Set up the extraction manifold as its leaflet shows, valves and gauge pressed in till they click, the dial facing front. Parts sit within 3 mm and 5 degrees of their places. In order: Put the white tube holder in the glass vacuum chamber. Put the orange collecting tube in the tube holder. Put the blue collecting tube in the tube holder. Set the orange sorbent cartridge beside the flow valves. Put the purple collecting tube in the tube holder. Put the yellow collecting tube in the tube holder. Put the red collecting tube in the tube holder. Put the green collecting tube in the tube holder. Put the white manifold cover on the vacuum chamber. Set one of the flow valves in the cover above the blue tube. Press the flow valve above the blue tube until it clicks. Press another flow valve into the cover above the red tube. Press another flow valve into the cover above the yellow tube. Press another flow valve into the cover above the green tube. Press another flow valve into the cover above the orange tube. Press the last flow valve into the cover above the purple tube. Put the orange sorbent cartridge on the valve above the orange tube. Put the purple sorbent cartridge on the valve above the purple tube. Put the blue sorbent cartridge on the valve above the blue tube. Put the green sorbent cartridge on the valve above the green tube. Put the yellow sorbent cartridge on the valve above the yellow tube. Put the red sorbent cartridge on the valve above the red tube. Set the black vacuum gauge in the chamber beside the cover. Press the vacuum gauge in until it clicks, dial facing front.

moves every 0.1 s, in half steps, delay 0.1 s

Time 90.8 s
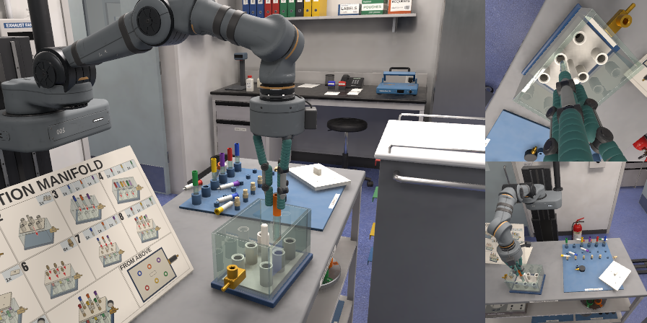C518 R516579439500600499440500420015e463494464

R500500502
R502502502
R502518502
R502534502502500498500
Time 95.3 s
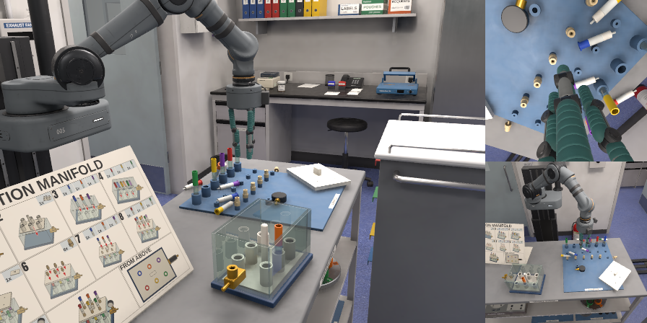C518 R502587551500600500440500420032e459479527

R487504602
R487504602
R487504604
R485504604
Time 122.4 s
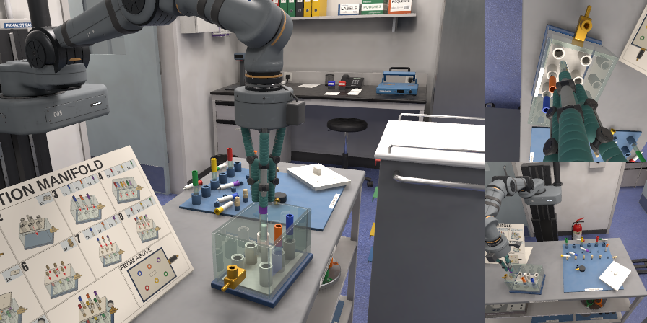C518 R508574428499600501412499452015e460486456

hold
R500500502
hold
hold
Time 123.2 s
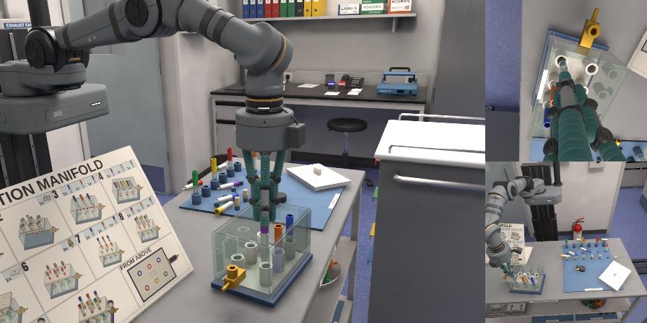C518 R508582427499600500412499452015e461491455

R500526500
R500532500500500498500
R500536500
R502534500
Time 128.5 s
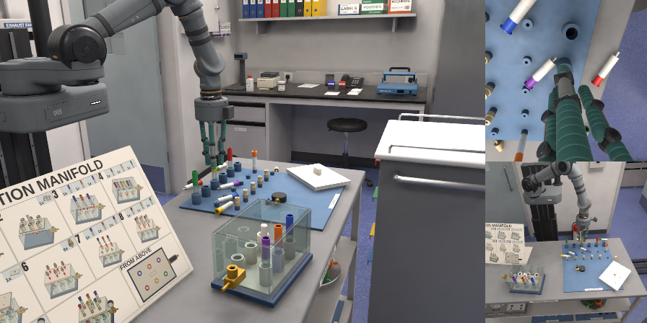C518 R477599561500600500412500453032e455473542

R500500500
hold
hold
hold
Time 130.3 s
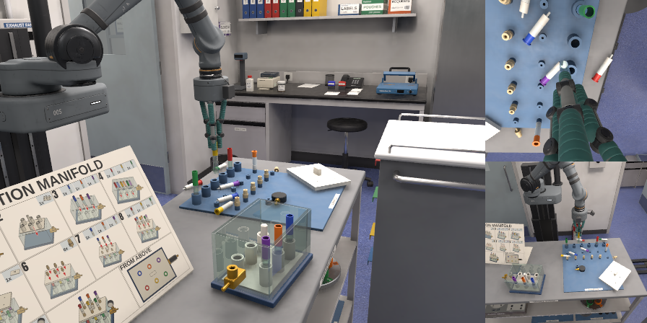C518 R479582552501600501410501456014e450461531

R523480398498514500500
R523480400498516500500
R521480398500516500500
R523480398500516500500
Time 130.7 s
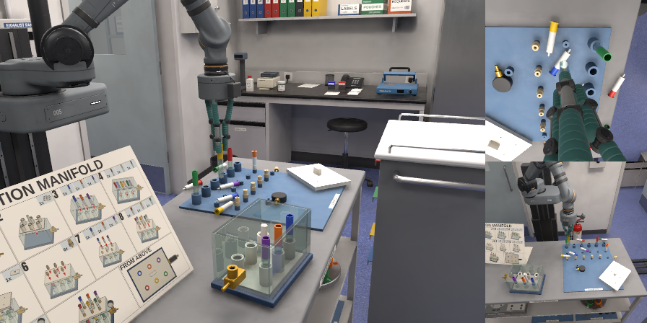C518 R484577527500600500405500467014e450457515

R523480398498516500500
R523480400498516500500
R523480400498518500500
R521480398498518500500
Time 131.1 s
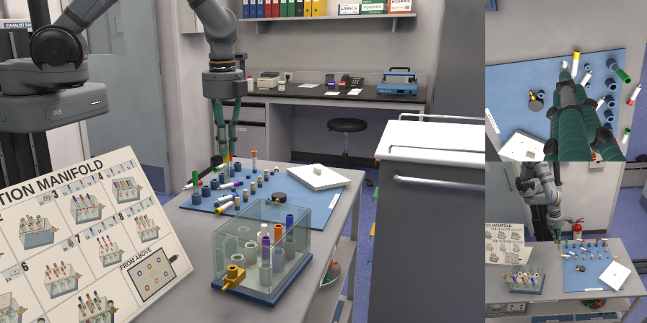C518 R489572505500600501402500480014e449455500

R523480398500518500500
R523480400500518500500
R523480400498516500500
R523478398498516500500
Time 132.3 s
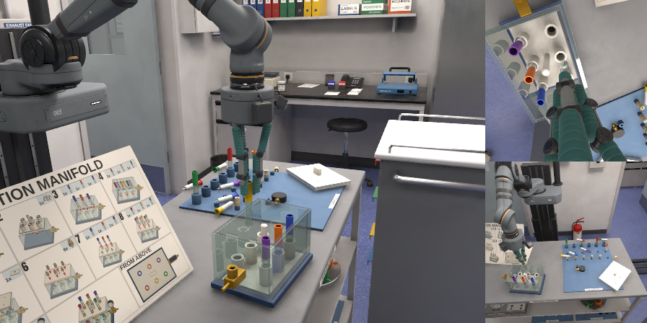C518 R502576447499600500401499512014e455470466

hold
R500500504500500500500
R500500502
hold
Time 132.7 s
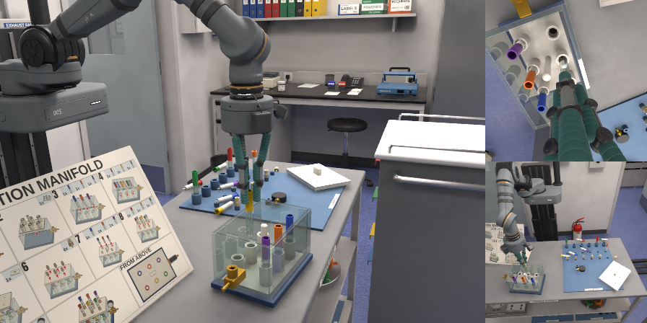C518 R502579447500600500401500511014e457472465

R500502500
R502516502
R502532502
R502532502
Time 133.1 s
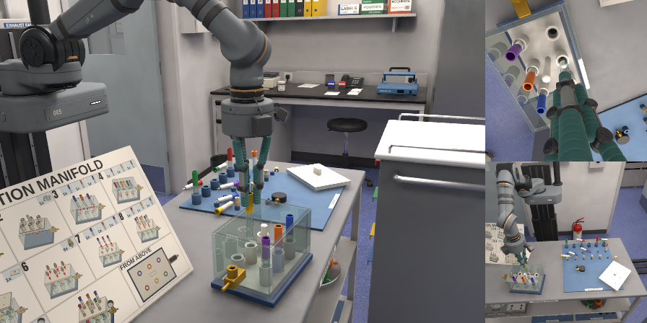C518 R502582447500600500401500511014e457473465

R502526500
R500528500
R500532500
R500534500
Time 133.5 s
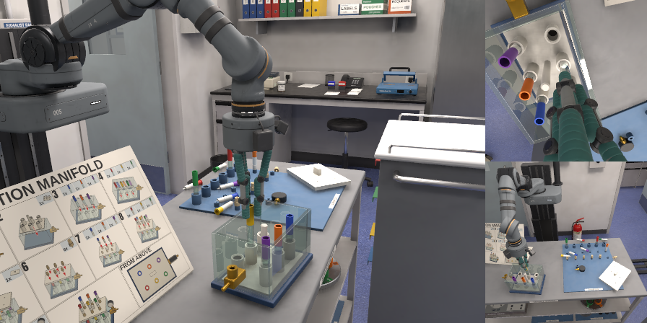C518 R502588447500600500401500511014e459477465

R500534500
R500528500
R500518500
R500508500
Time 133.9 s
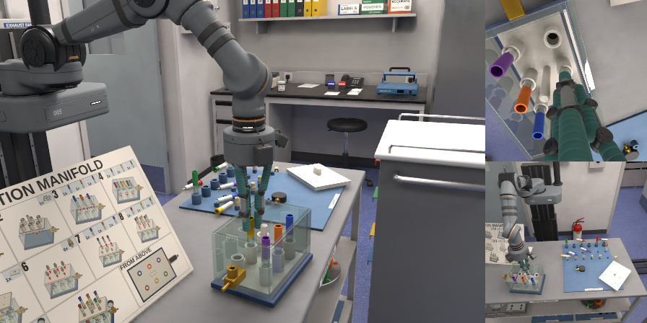C518 R502595447500600500401500511014e461482464

R500502500
hold
hold
R500502500500500500510
R500502500500500500506
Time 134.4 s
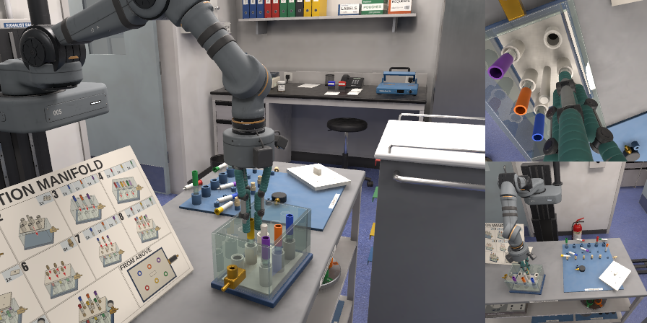C518 R502596447500600500401500511014e461482464

hold
hold
hold
hold
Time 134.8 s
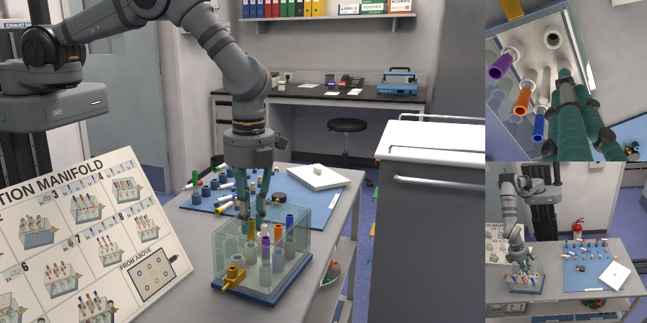C518 R502596447500600500401500511020e461483464

R500470500
R500442506500500500511e478464506
R496440532e480454522
R492456562e490454540
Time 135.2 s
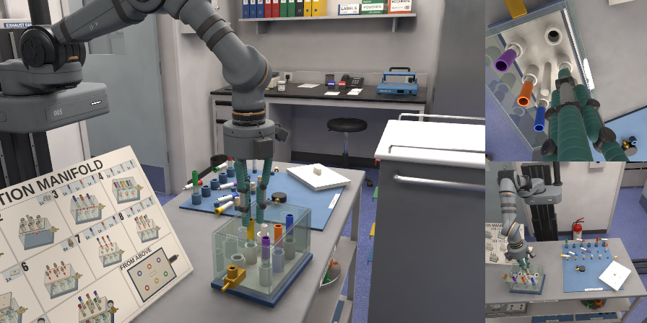C518 R503591447500600500401500511021e459478465

R493478588e498462552
R493496602e502474558
R489504604
R489506602
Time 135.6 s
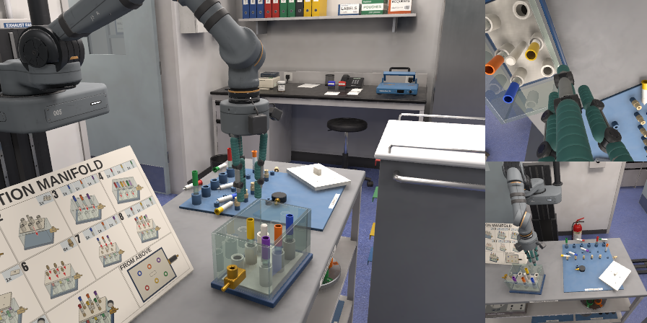C518 R501584462500600499401501511031e458470475

R489506604
R491504606
R489504606
R489504604
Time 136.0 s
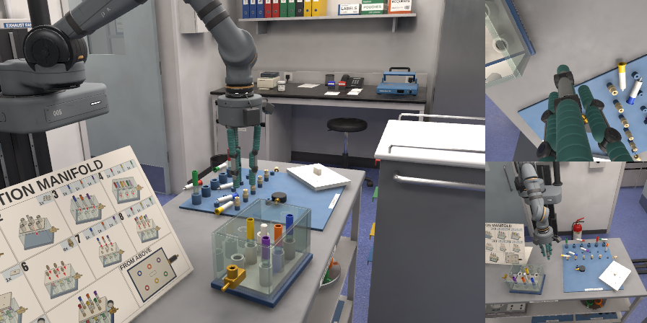C518 R498585488500600499401500511032e459467489

R489504602
R491504604
R489506604
R489506604
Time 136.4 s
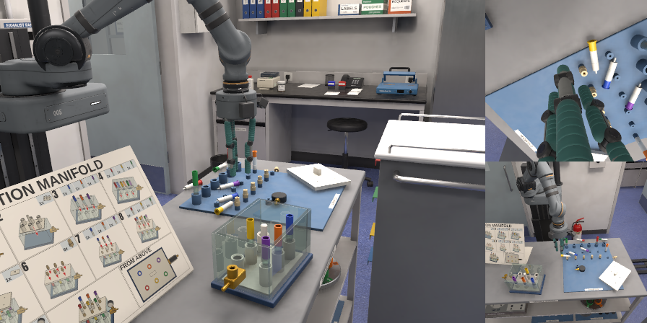C518 R496586511500600499401500512031e460466505

R489504604
R491504604
R491504604
R491504604
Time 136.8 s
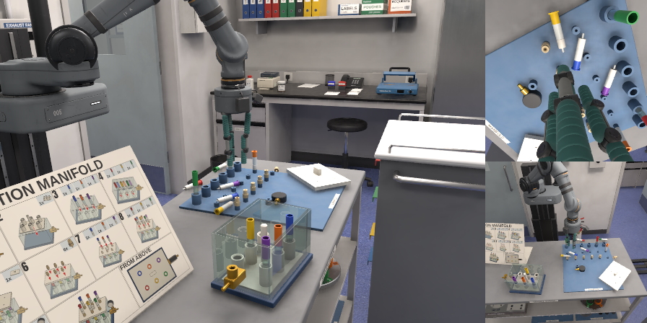C518 R494587531500600499401500512031e460467521

R489504604
R489506604
R491504604
R491504604
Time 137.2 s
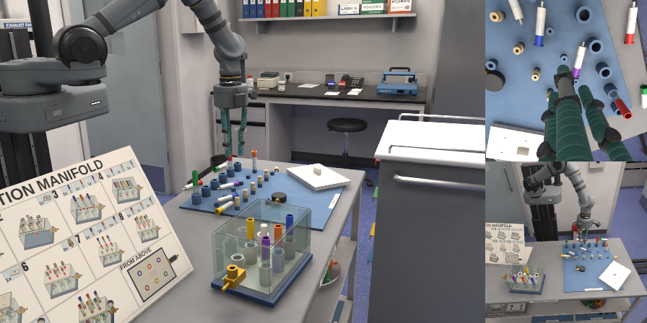C518 R492588557500600499401500512031e459470537

R489504604
R489506600
R493504586
R493502568
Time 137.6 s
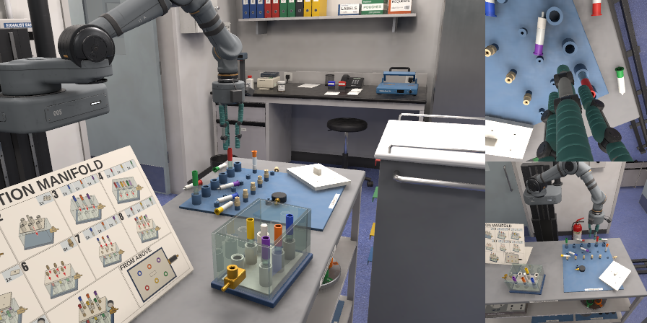C518 R490589577500600499401500512031e457474553

R498500538
hold
R500500498
R500500498502500500500
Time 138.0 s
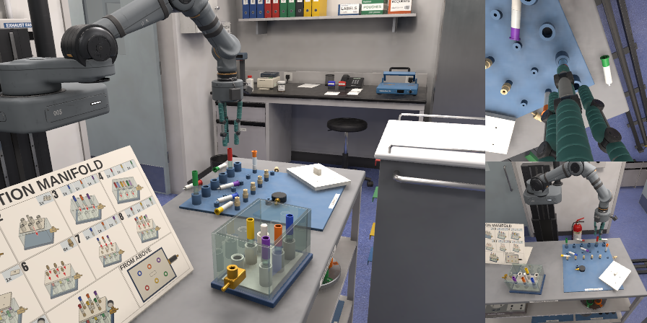C518 R489589589500600499401500511031e456477559

R500500500
hold
R500504500
R500520500
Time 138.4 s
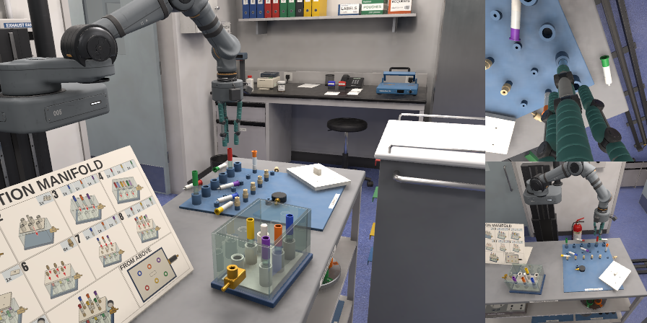C518 R489589589500600500401500511032e456477559

R500536500
R500540500
R502536500
R500522500
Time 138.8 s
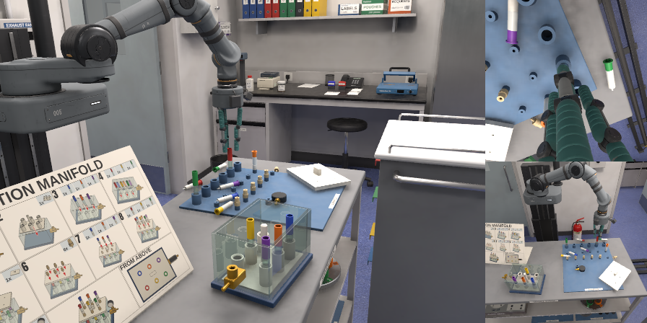C518 R489596589500600500401500512032e458481560

hold
hold
R500498500500500500478
R500500500
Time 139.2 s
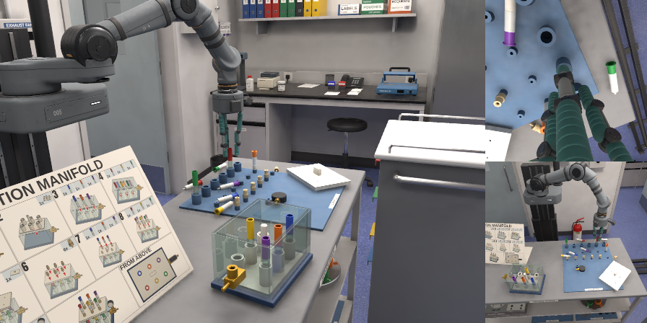C518 R489598589500600500401500511031e458483560

hold
hold
hold
hold
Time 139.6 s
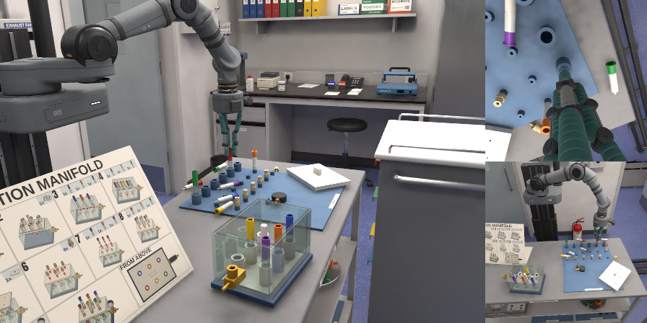C518 R489598589500600500401500511015e458483560

hold
R500500500500500500494
R500500500500500500504
hold
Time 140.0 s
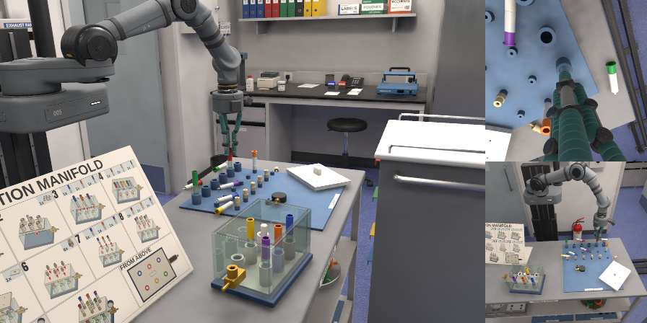C518 R489598589500600500401500511014e458483560

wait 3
R500468500
R500438496
R502428476500500500500
R506434454
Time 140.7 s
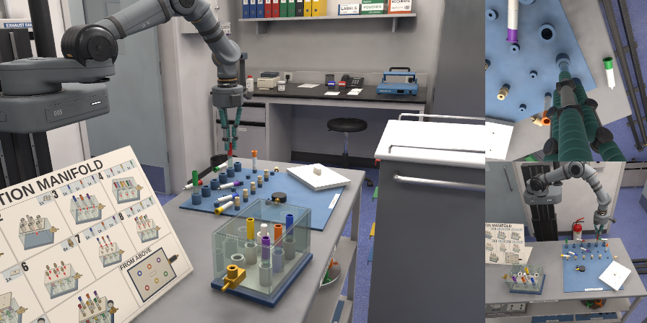C518 R489592588500600500401500512014e457478559

R513454426500502502500
R515472404
R517482394500504502500e507478422
R517482394498504500500e501480422
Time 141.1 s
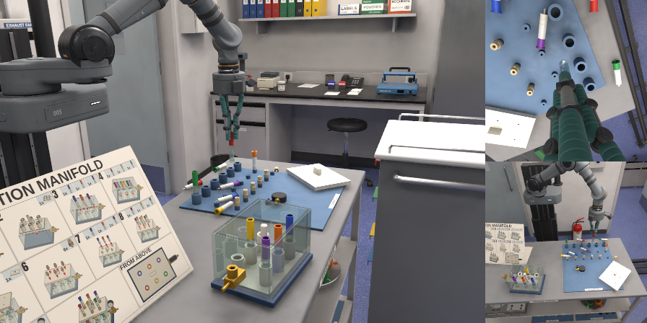C518 R491581573500600501401500512014e456468546

R515482394
R515482396498502500500
R517482396500504502500
R517480396500504502500
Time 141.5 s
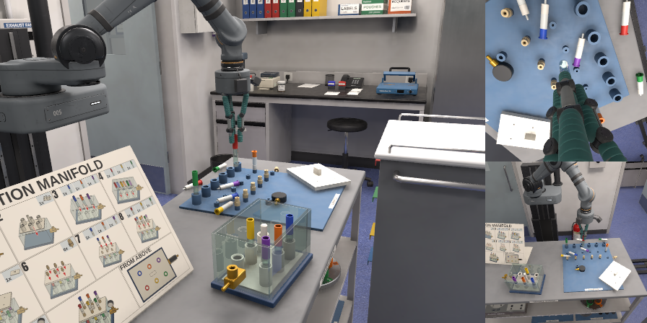C518 R495577550501600500401501515014e456463529

R517480396
R517482396498504500500
R517482396
R517482396498504500500
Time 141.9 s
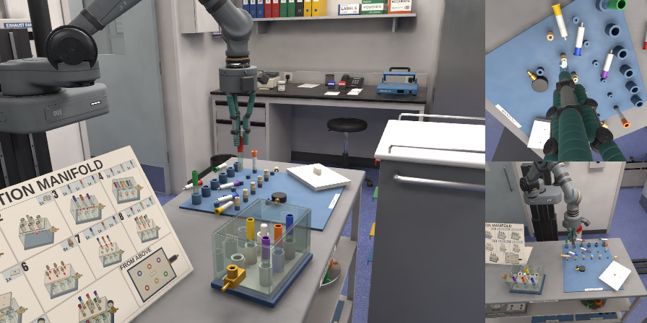C518 R498573527500600501401500517014e456460514

R517482396
R517482396500504500500
R517480396500504500500
R517482396498504500500
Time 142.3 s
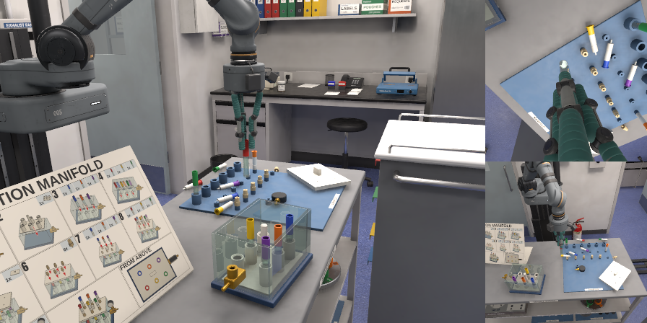C518 R502569504500600500402500520014e455459500

R517482396
R517482396498502500500
R517488394500504500500
R517500396
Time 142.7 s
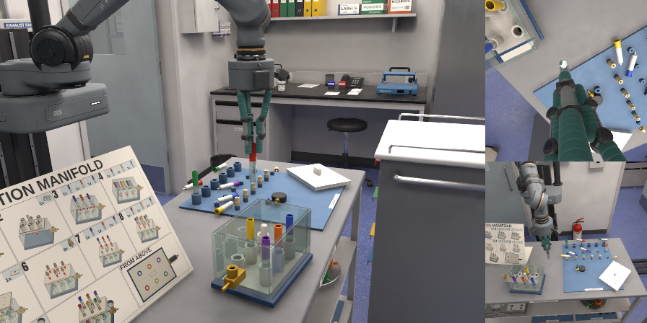C518 R506564481500600500402500522014e455460487

R515530410498502500500
R513558428498502500500
R510570456
R506564480
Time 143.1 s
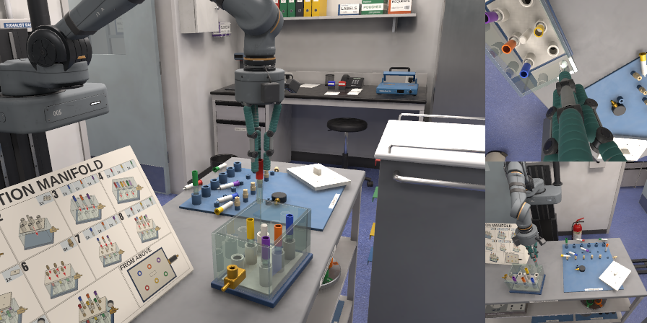C518 R508568463499600500403499524014e459469475

R502538496
R500512502
hold
hold
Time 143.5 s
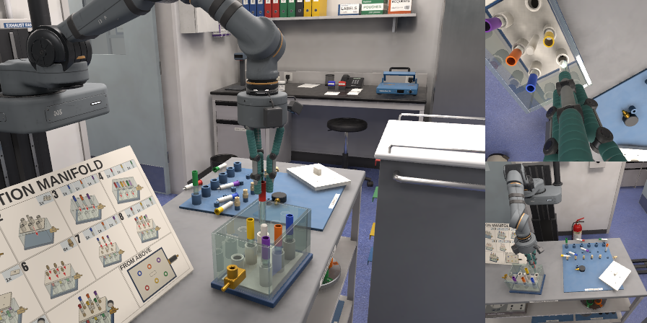C518 R509579459499600500403499524014e462474473

R500518500
R500534502500500498500
R502534502
R500526500
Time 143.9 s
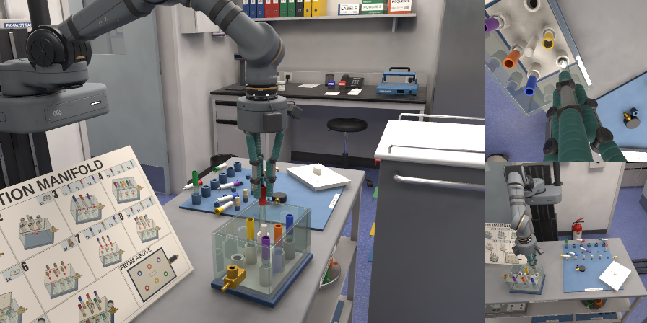C518 R509583459500600500403500524014e463476473

R500526500
R500532500
R502536500
R500534500
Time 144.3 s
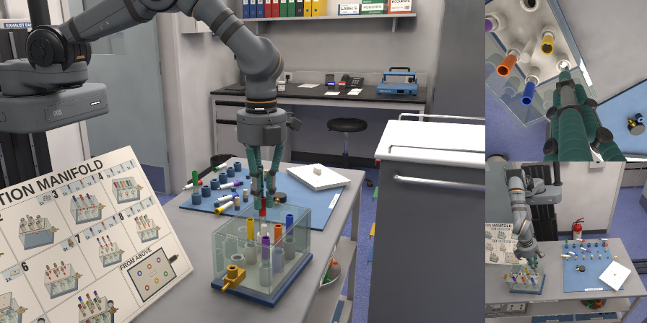C518 R509588459500600500403500524014e464480473

R500526500
R500518500
R500508500
hold
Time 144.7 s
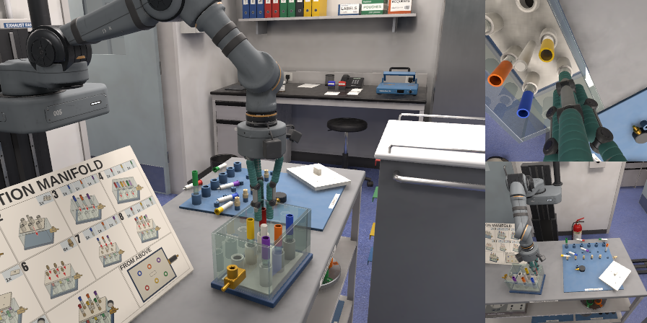C518 R509595459500600500403500524014e466483472

R500502500
hold
R500502500500500500510
R500502500500500500506
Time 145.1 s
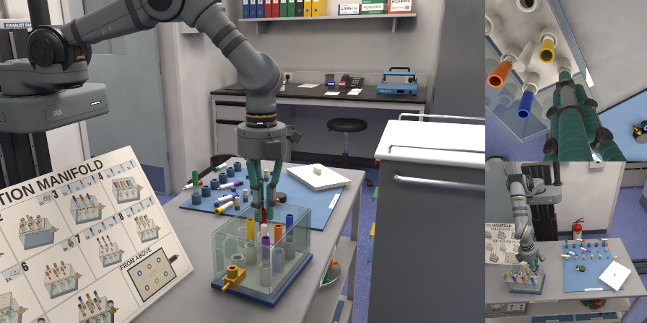C518 R509595459500600500403500524014e466484472

hold
hold
hold
hold
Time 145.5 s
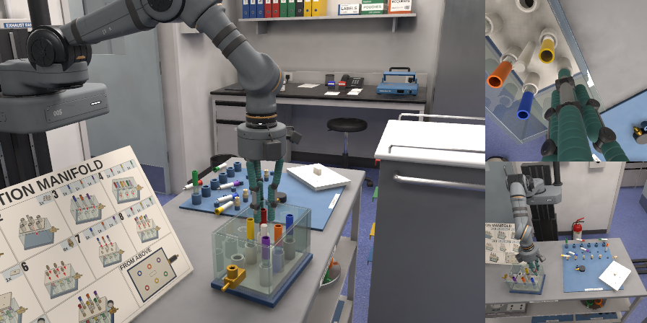C518 R509596459500600500403500524021e466484472

R500468500
R500434500
R500410500
R498404500
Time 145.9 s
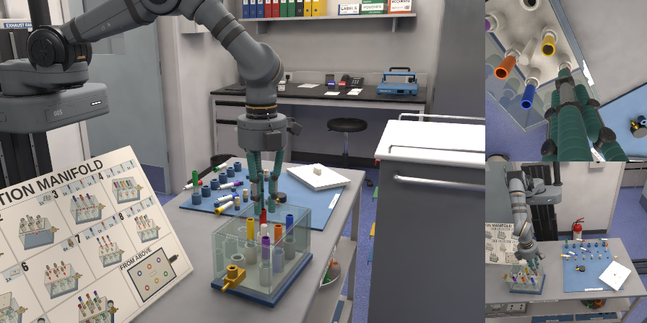C518 R510589459501600500403501524021e464479473

R498416500
R500436500
R500464500
hold
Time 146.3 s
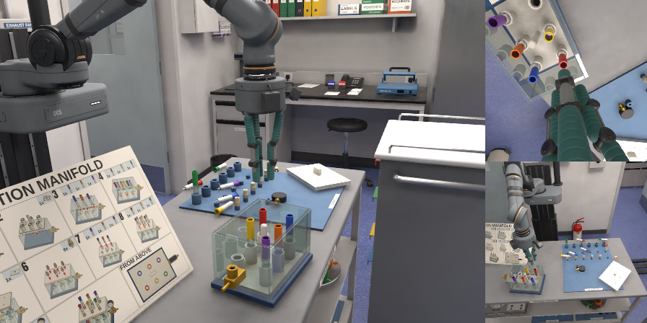C518 R509571459501600500403501524021e459469474

hold
hold
R500502500
R500510500e498516496
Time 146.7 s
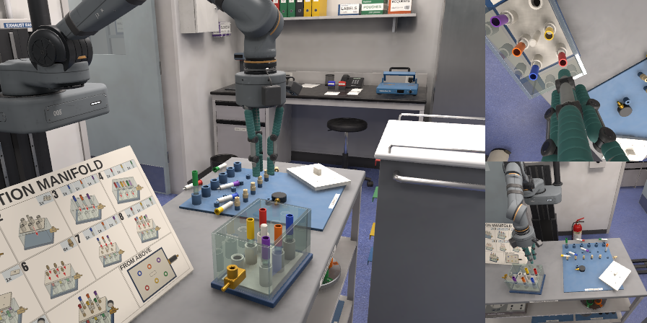C518 R509569459500600500403500524021e459468475

R500526500e496532496
R500540498e498542498
R502544500e500544498
R502540500e500540500
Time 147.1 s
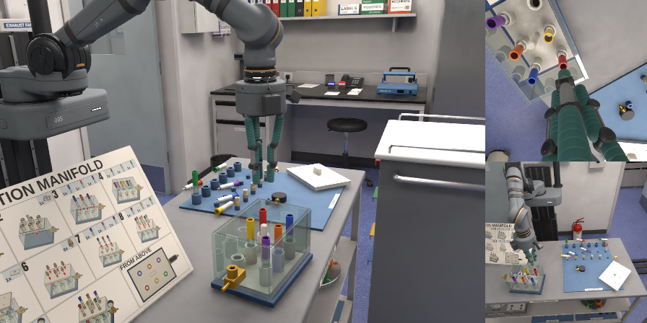C518 R509575459500600500403500524021e458474474

R500526500e500528500
hold
hold
hold
